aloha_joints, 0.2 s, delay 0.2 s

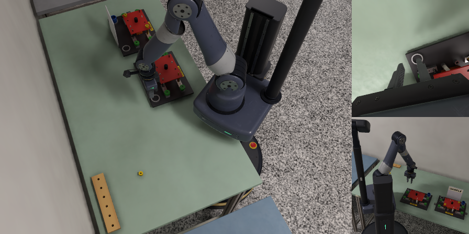R joints 66 34 115 0 31 -30, 193 -300 930, 0 0 -100, -59 -80 0, 31. Torso joints 585. Base. Camera 800 259 2134, -41 -28 -87, -56 83 -1
[1.153, 0.599, 2.005, 0.001, 0.533, -0.517, 0.28, 0.585, 0.000, 0.000, 0.000]

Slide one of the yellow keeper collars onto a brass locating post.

[0.868, 0.673, 1.945, -0.002, 0.514, -0.198, 0.28, 0.585, 0.000, 0.000, 0.001]
